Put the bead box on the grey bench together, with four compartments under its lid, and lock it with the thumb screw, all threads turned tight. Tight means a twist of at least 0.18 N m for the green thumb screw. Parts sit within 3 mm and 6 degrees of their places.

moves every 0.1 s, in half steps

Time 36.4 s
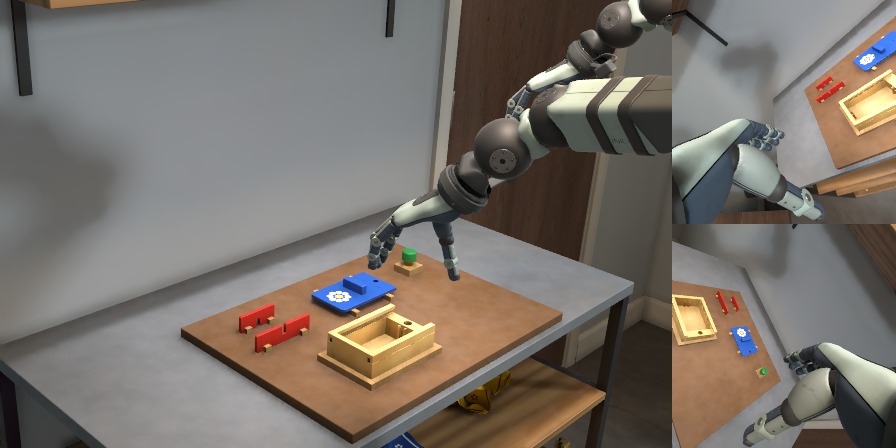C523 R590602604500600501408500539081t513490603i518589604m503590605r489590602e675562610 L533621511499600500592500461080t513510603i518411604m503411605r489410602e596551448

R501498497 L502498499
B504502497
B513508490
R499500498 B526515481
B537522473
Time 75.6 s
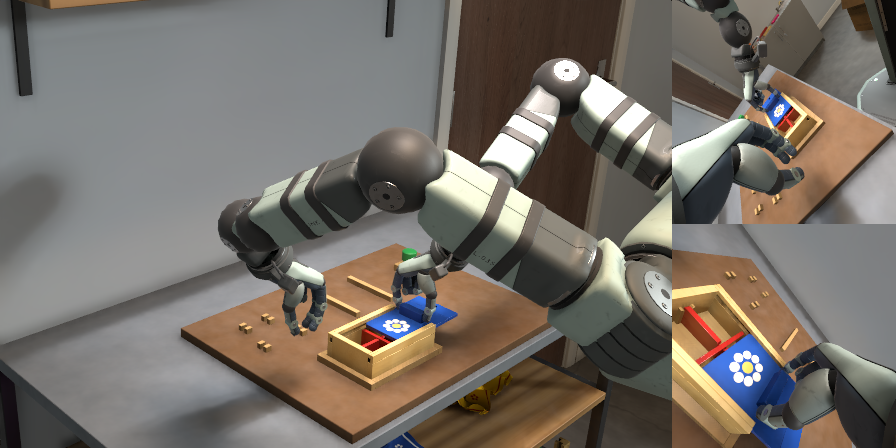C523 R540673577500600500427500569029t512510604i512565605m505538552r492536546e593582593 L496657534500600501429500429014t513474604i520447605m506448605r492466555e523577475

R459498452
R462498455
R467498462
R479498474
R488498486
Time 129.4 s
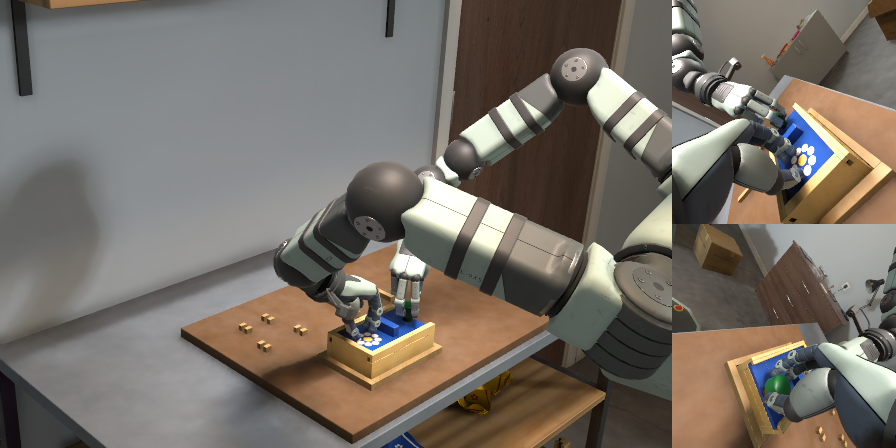C523 R540671576500600499464499407018t513525604i523552605m504558605r491536547e602578601 L519672560514598515431520431014t512474604i520447605m506448605r492466555e520591487

R496498506503540501500i494484493m501480491
R496498506503534501500 Lt501502500
R496498506503524501500
R497500508501516502500
R497500508501514502500 Lt502502501
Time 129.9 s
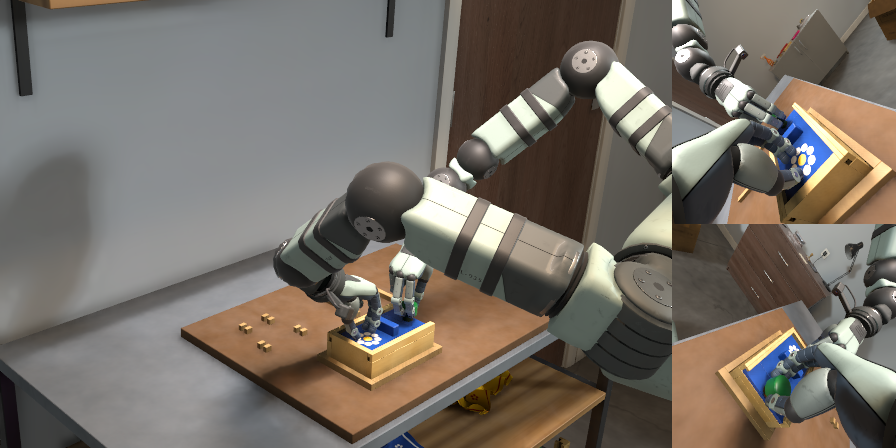C523 R540671576500600499440500420019t509524604i522553605m508559605r491536547e606576602 L519672560514598515431520431013t512474604i520447605m506448605r492466555e520591487

R497500508503514501500t509532485m497480492
R497500508503514501500
R497500508503514501500
R495500509501514502500
R495500509501514502500t511532484i496483493m498479490
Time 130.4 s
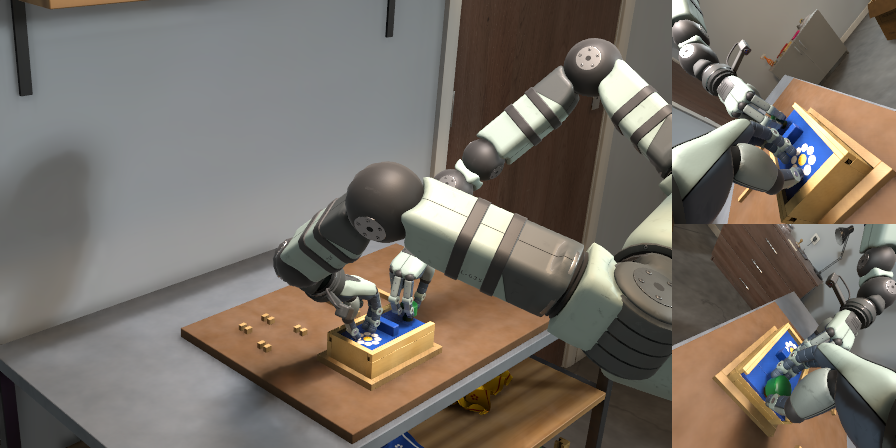C523 R541671576500600499431499428018t509525604i521553605m506559605r491536547e607575603 L519672560514598515431520431013t512474605i520447605m506448605r492466555e520591487

R495500509503516501500 Lt502503501
R495500509503516501500
R497500510503514501500 Lt503503500
R497500510503514501500
R501500502500496500500 L501500502500500500500
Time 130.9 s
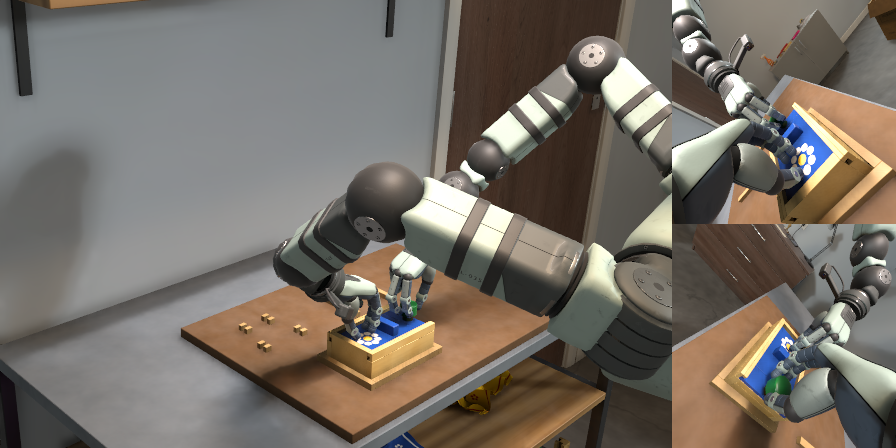C523 R540671576500600499423500436018t512525604i521552605m505559605r491536547e608574602 L519672560514598515431520431013t513474604i520447605m506448605r492466555e520591487

hold
Rt502527487m500479491
R502500510t495515492i498488495m500483493 L504500498t500503501
hold
R505502517503492501500t495510495i498490496m501486494
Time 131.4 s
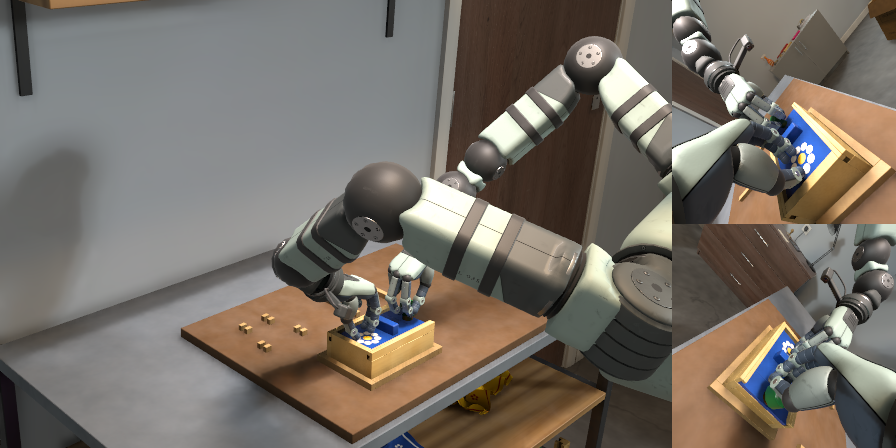C523 R540671574500600498426499433000t523543598i520547603m503554604r491536547e608574602 L519672560514598515431521431014t514475604i520447605m506448605r492466555e520591487

R504502526504478500500t494497502i499499500m502494498r501499503 Lt499502501
R504502531506464500500t491480506i501510501m501504500r501498506
R503504529504458498500t491473507i501513501m501507500r500499506
R502506525502464499500t486468508i500512501m501506500r500499505
R501506517500480500500t485470504i499506500m501503500 Lt500502500
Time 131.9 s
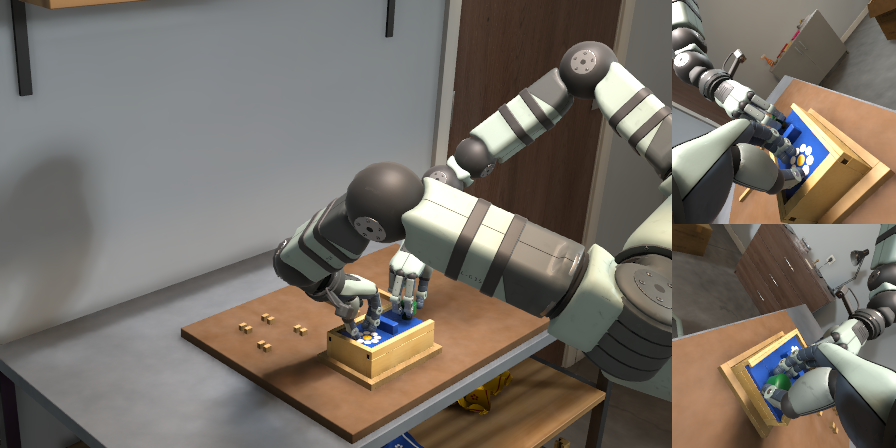C523 R540671577500600500447500415028t517523604i521562605m505564605r492534554e605577602 L519671560514598515431520431015t514475605i520447605m506448605r492466555e520591487

Rt492488500
R503500503t499501500i498497500r500500501
Rt502506500i498496500m500497499 Lt498501500
R502500499t502507500i499500500m500499500 Lt498501500
R498500494t502506500
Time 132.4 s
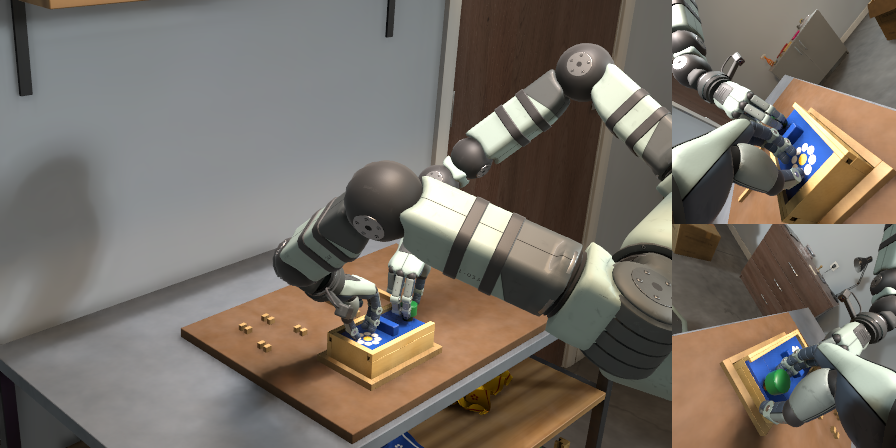C523 R540671578500600500449500414036t512516604i520565606m506565605r492534555e604577602 L519672560514598515431520431014t513475604i520447605m506448605r492466555e520591487

R499500492 Lt499500500
R500498494t501504500 Lt500499500
Rt500504500
hold
R502500499501502502500t500504500
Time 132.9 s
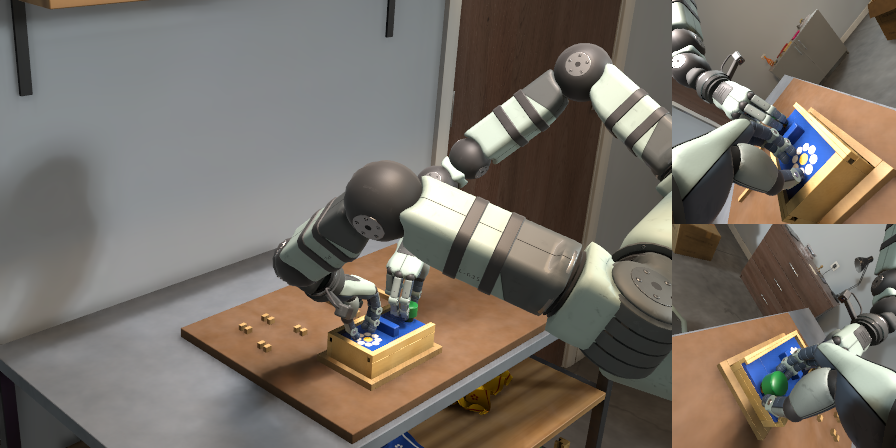C523 R539671577500600500450500414030t513522604i519565605m506564605r492534556e604577601 L519672560514598515431520431014t512474604i520447605m506448605r492466555e520591487

R502500499501504502500t500504500
R504498498500512500500t500502499i500498500m499497499
R504498498500526500500t501513496i500492499m499492498r500500498
R501498497500536500500t503525490i499486497m499487496
R501498497500538500500t504527488i499486497m500488496r500500497
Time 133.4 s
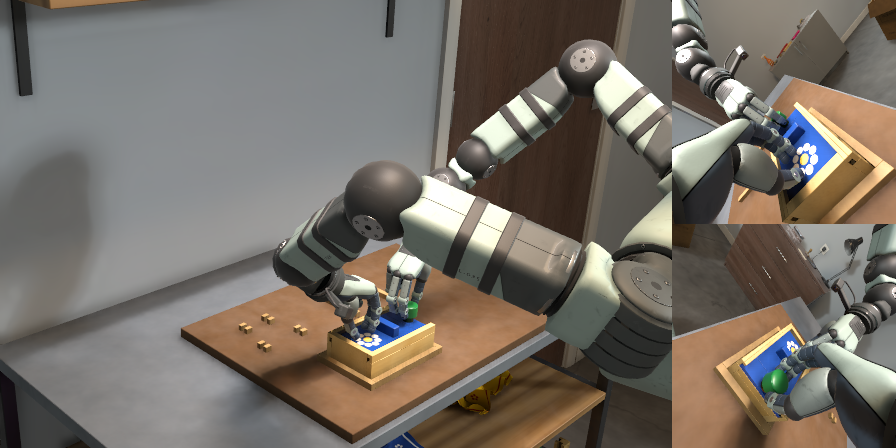C523 R540671577500600501439501421022t512526604i520562605m505559604r492534554e606575601 L519672560514598515431520431014t512474604i520447605m506448605r492466555e520591487

R501498497500538500500t503520492i499489498m500493498
R501498497500538500500t504522490i498487497m500492497r500500498
R500498496501538502500t506525488i498486496m500490496r500500498
R500498496501538502500t508528486i497484496m500489496r500500498
R500498496500538500500r500500498
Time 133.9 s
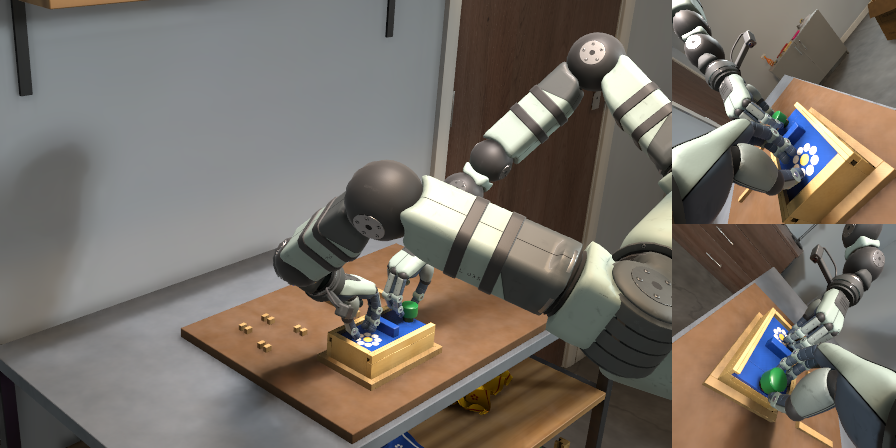C523 R540671577500600501416500447016t509529603i521561605m505555603r492534551e608572601 L519672560514598515431520431014t512474604i520447605m506448605r492466555e520591487

R501498493500538500500t509530485i497480494m500490496r500500498e500496496
R503496490500538500500i498479494m500493498r500501498
R502496488498538501500t510527486i498478493m500497500r500501498
R503498486498528501500t508523488i499482495m500494499
R506502489499514498500m500490496r500501499
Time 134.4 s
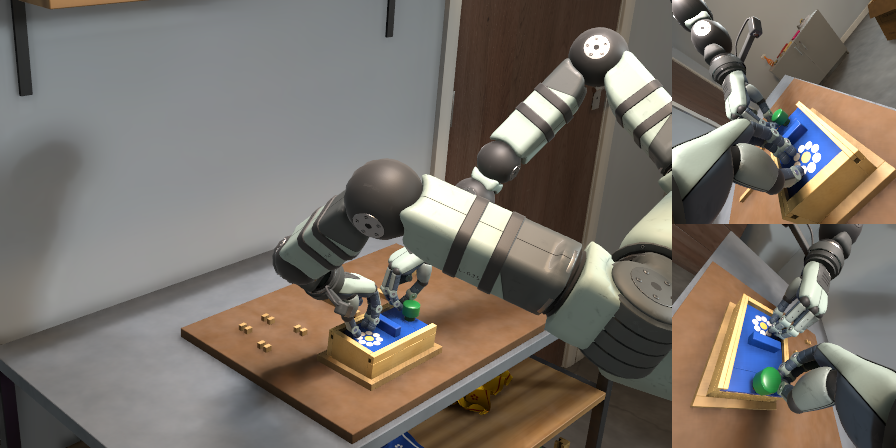C523 R539671578499600501402499481000t510545597i518551603m505550603r492535548e608570599 L519671560514598515431520431012t514472604i520447605m506448605r492466555e521590487

Rt506515491i499489496m499488495
Rt506516491i499488496m499487495 Lt498503501
Lt497503501
R504498498500500500500t506516490m500486494 Lt497504501
Rt506517489i498487495m499485493
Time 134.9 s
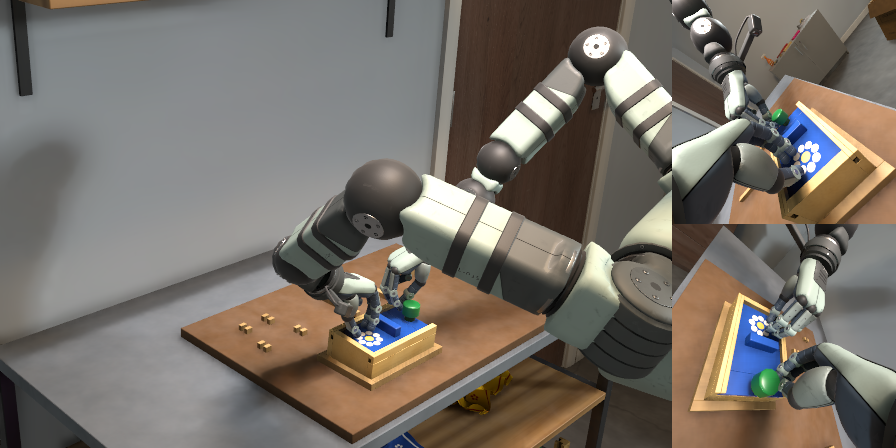C523 R538671578499600501401499483000t511547598i519550604m505551604r492536547e608570599 L519671560514598515431520431012t514472604i520447605m506448605r492466555e521590487

Lt497504501
Ri498488495 Lt497505501
hold
Ri498486494m501494497 Lt498505501
R502498499500500500500t504513491m501496499
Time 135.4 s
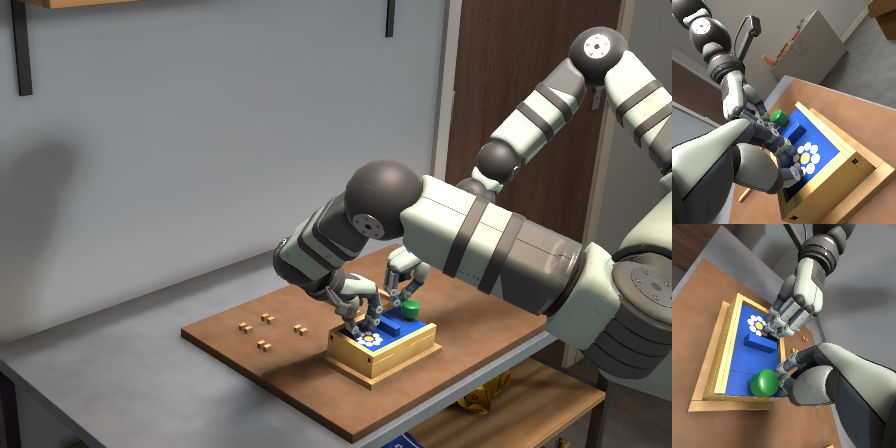C523 R538670578498600501401499484000t513552596i520549604m504539599r492536547e608570599 L519671560514598515431520431012t513473604i520447605m506448605r492466555e521590487

Lt498506501
Ri497486495
Rt501513490
R507500495m499497498
R511502491499496498500t499506494i496490496m499500499r500500501
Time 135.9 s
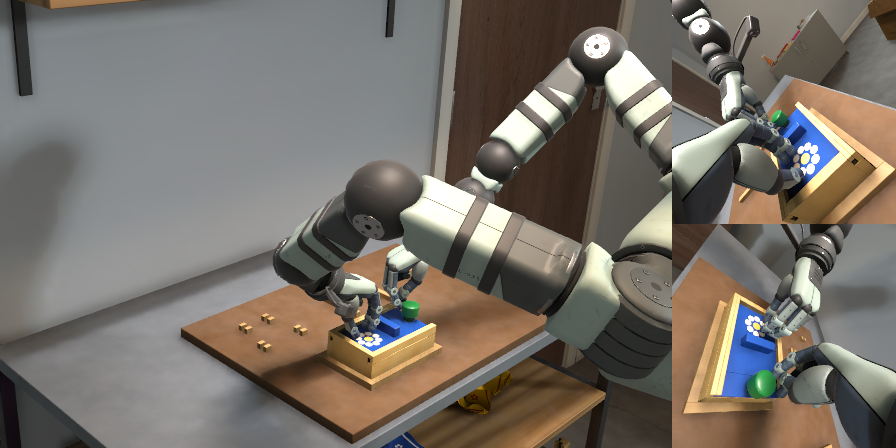C523 R537670579498600501401498484000t515554595i523548604m504538599r492536547e608570599 L519671560514598515431521431014t512474605i520447605m506448605r492466555e521590487

R517506484500492496500t498486504i498500500m500511504r500499504
R517508484500484496500t498467510i499512502m500520506r500498506
R515506489500476496500t498463510i499513502m500521506r500498506 Lt499505501
R513506495500458496500t498462510i499511501m501515503r500499504
R519508499500434496500t500458509i499505500
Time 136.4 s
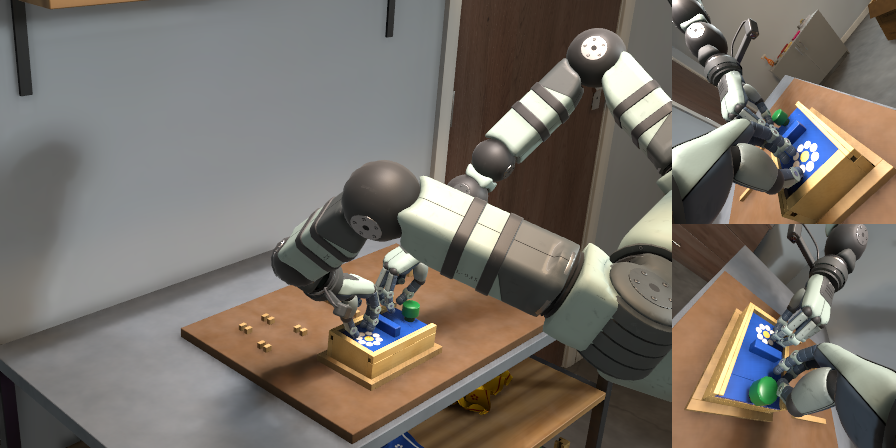C523 R537670576498600501407499462005t511543596i521562607m504560605r492534555e608570600 L518671560514598515431521431013t512473604i520447605m506448605r492466555e521590487

R522510502500412496500t502455508i500501499r500500501 Lt499506501
R524512505502396495500t505452506i500499499
R526516506502394495500t507453504 Lt500506501
R510506503500404500500t508482500m501500500 Lt501501500
R500500500500436500500t501512501i499499499 Lt501498500
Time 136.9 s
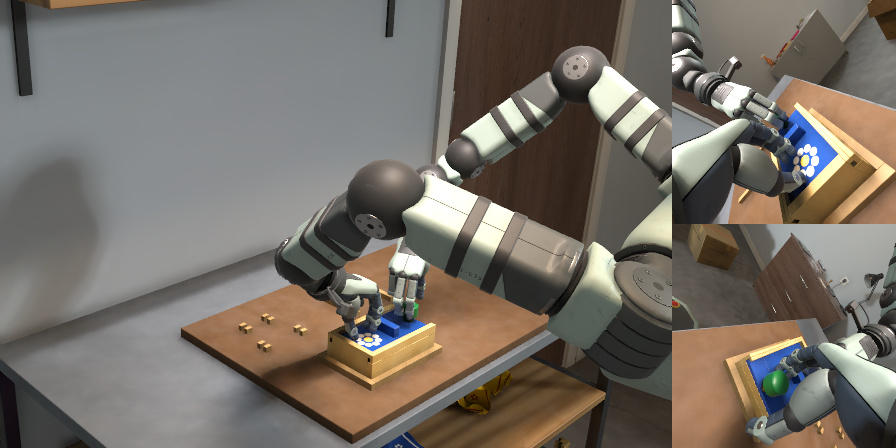C523 R540671577499600501467501406053t515497603i521563606m505562605r492534555e602578600 L519672561514598515431520431018t512478605i520447605m506448605r492466555e521591487

R499500498499472498500t499520502i499498500
Rt498517501i499498500m500499500 Lt501497500
L504500500t501498499
hold
Rt499500500
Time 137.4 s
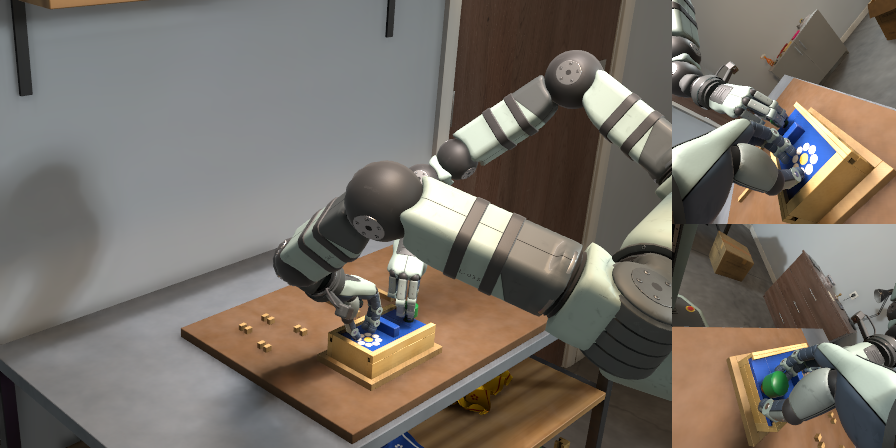C523 R540671577500600500473500404033t513516605i520562606m505561605r492534555e600579599 L519672560514598515431520431014t513474604i520447605m506448605r492466555e520591487

Rt499502500m500496500
R504500498t500505500m500495500
R505498496t500506500m500498500
Rt500506500m500501500
Rt500506500
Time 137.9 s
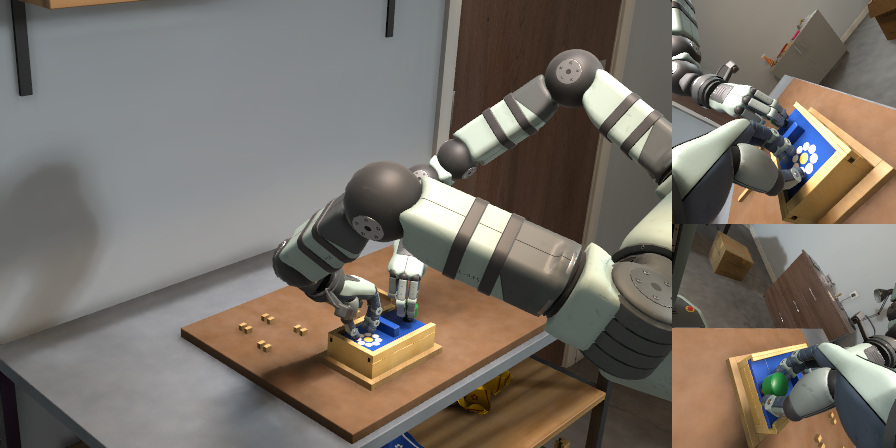C523 R540671576500600501472501404026t513522605i520561605m505560606r492534555e600579599 L519672560514598515431521431014t513474604i520447605m506448605r492466555e520591487

Rt500505500
R502500499500502500500t501509497i500495499m500494498
R502500499500506500500t502521491i499487497m499486495r500500498
R502500499501516502500t504532484i498481494m499481492
R502498499501528502500t504532484r500500497
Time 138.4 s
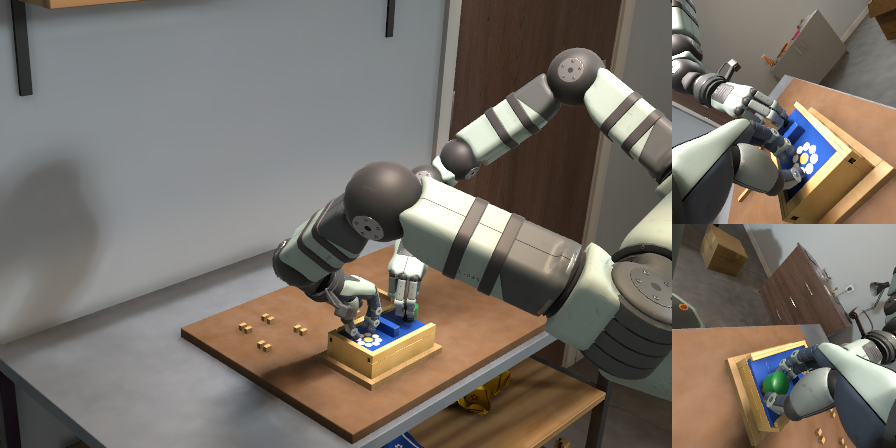C523 R540671577500600501465501406020t512525604i520559605m505558605r492534553e601578599 L519672560514598515431521431014t513474604i520447605m506448605r492466555e520591487

R502498499500536500500t504532484i498482494
R502498499500538500500r500500498
R502498499500538500500t507532484i497483495m500482493r500500498
R502498499501538502500t509532484r500500498e518494512
R502498499501532502500
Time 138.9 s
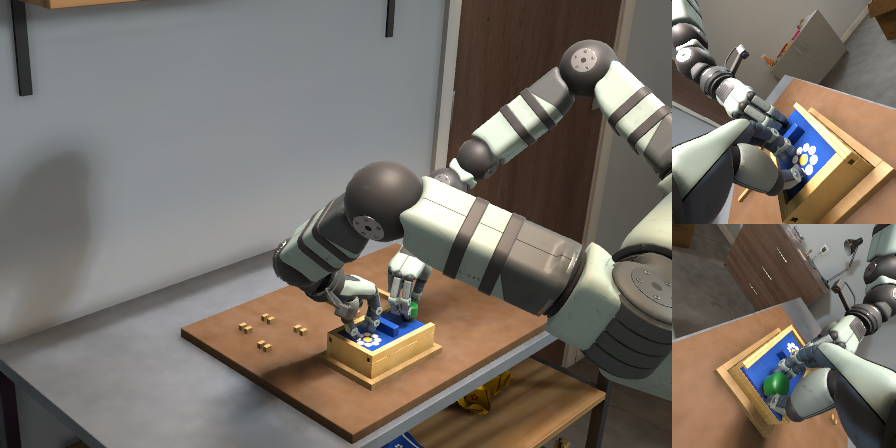C523 R540671576500600500439500421020t508526604i521558605m506559605r492534550e606575602 L519672560514598515431521431014t513474604i520447605m506448605r492466555e520591487

R502498499500522500500t511532484m499481492r500501498
R500498500500516500500
R500498500500514500500
R500498500500514500500t512532484r500501499
R502498499500514500500
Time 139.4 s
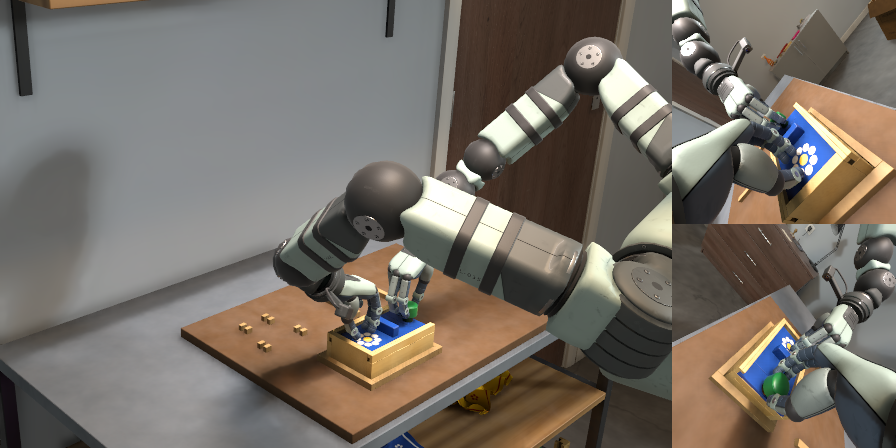C523 R540671576500600500426500432020t508526604i521558605m506559605r492535548e607574602 L519672560514598515431520431014t513474604i520447605m506448605r492466555e520591487

R502498499502514499500
R500498500502514499500t513533483r500501499
R502498499501514502500
R503498501501514502500
R501498502500514500500
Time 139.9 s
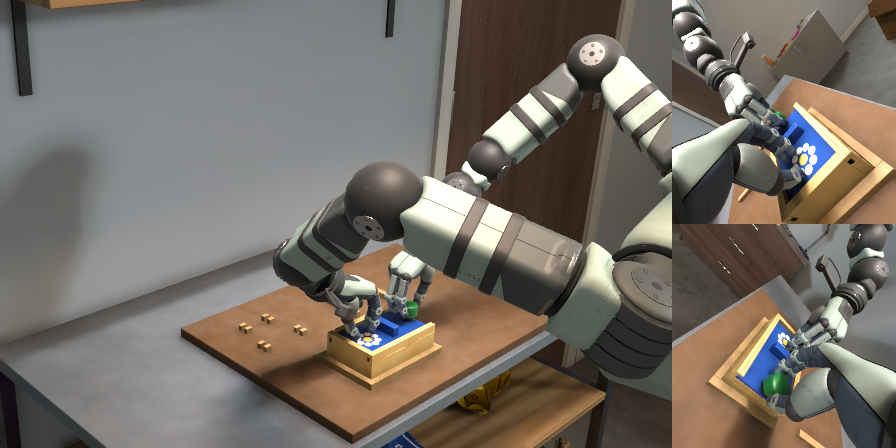C523 R540671576500600501419500441020t509526604i521558605m506559605r492536547e608573602 L519672560514598515431521431014t513474604i520447605m506448605r492466555e520591487

R502500499500498500500t514533483i497483494
hold
hold
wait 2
R504498498t511526489i497487496m498486495 Lt500502501i500498500m500498500
R504496498t504509498i499495499m499495499 L502496499t500506501i500494500m500494500
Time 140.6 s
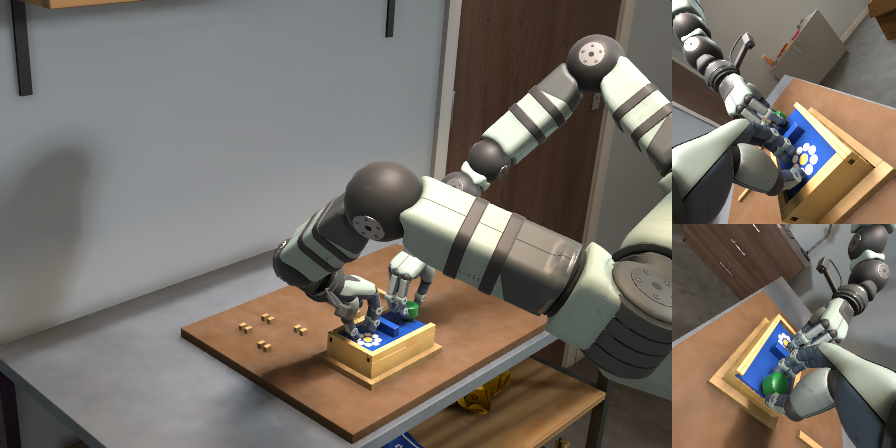C523 R540671576500600501421500439020t510525604i522558605m505558605r492536547e608573602 L519672560514598515431521431016t513475604i520446605m506446605r492466555e520591487

R502496499t500499500i500501500m501500500 L502494499t500506500
R502492499m501501500 L502492499
R502480499 L504482498
R504464498t500500499i499500500m500501500 L504466498
R506442498t500498500i500502500m500503500 L504440494
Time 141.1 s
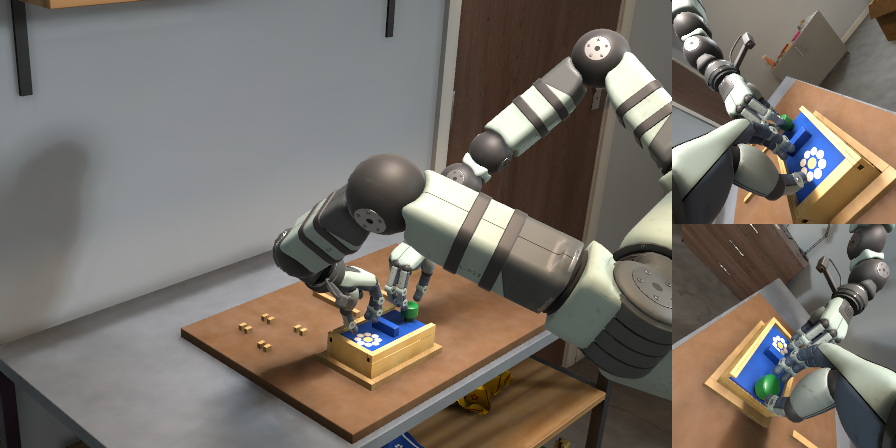C523 R540667576500600501420500439024t510524604i522560605m506560606r492536547e610571601 L519668560514598515431520431026t513480604i520441606m506442606r492466555e521588486

R513422499t501492500i500506500m500506500r500499502 L506422489
R528414499t501488501i499509500m500509500r500499504 L511416474
R546420501t502487500i499511500m499510500r500499504 L516420459
R555434501t501489500i499510500m499510500r500499505 L518432449
R555446501t501493500i499506500m499506500r500499504 L518446449
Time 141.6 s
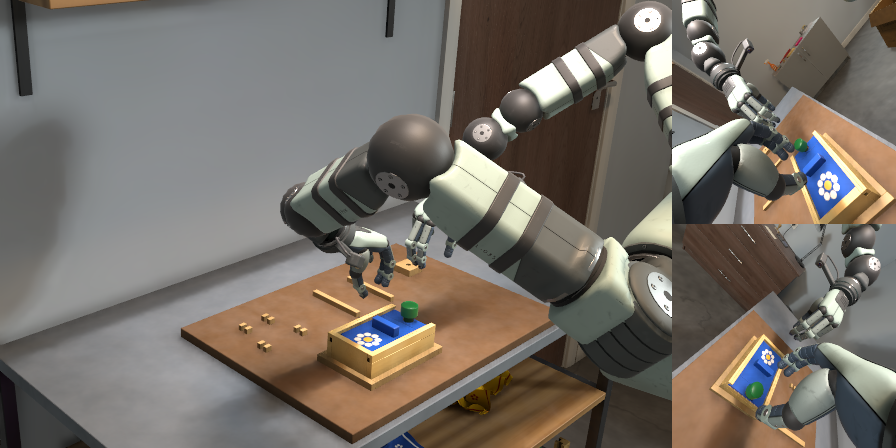C523 R548648577499600501420500440051t512509604i521573605m506572606r492535552e625559599 L522649553514598515431520431026t513480604i520441606m506442606r492466555e526574476

R542462502i499501500m500501500r500499503 L514462460
R527476502i500498500 L508476473
R513490501i500498500r500500501 L504490488
hold
hold
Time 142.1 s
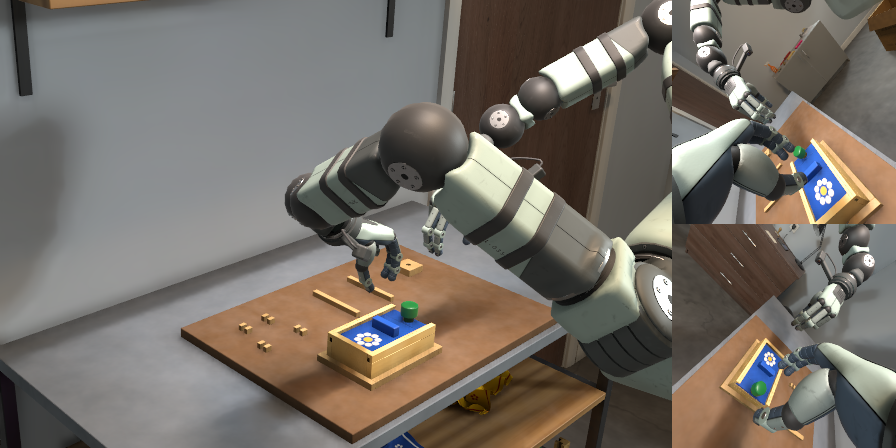C523 R554643577500600501420500439055t512506605i520573605m506574606r492534555e633556598 L523643547514598515431521431026t513480604i520441606m506442606r492466555e528569470

L502498499
hold
hold
L503498497
R501498497 L501498497
hold
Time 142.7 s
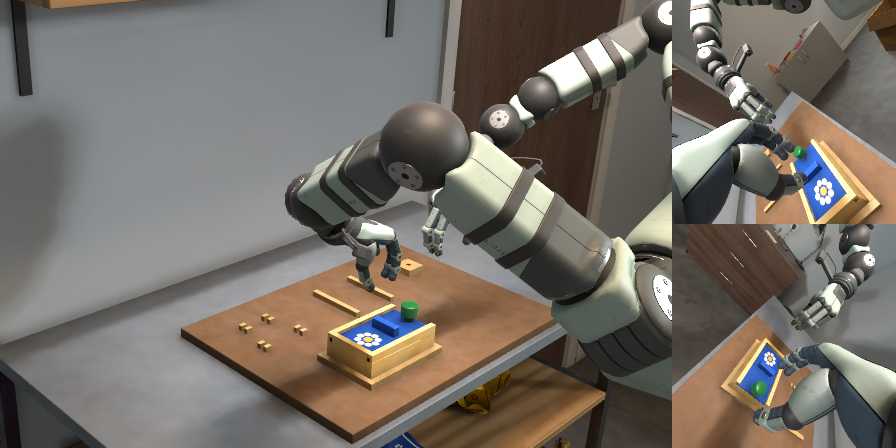C523 R554643577500600501420500439055t512506605i520573605m506574606r492534555e633556598 L524643547514598515431520431026t513480604i520441606m506442606r492466555e528569470

hold
R502498499
hold
hold
hold
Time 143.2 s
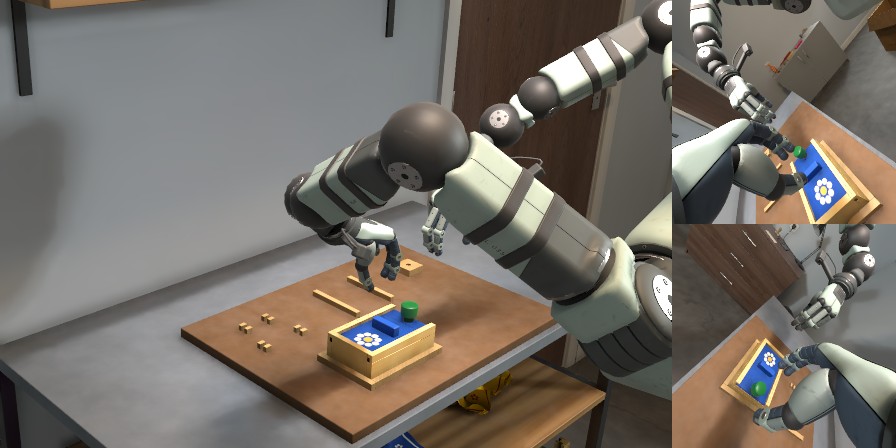C523 R554642577500600501420500439055t512506605i520573605m506574606r492534555e633556598 L523643547514598515431521431026t513480604i520441606m506442606r492466555e528569470

hold
hold
hold
hold
hold
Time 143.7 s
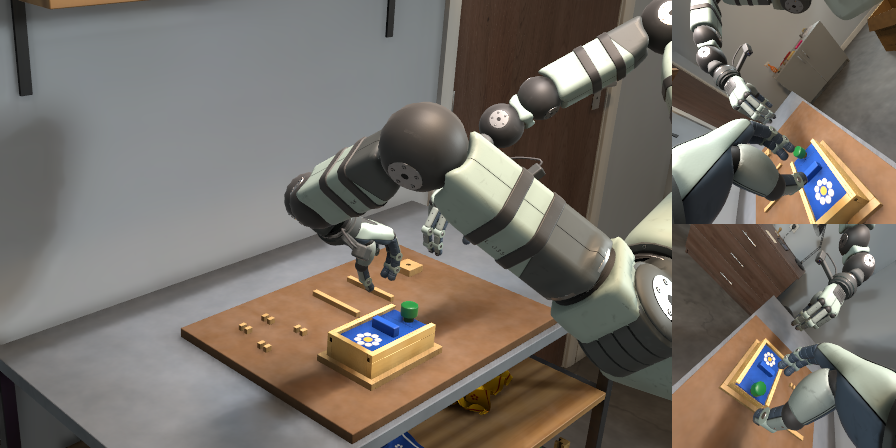C523 R554642577500600501420500439055t512506605i520573605m506574606r492534555e633556598 L523643547514598515431521431026t513480604i520441606m506442606r492466555e528569470

done
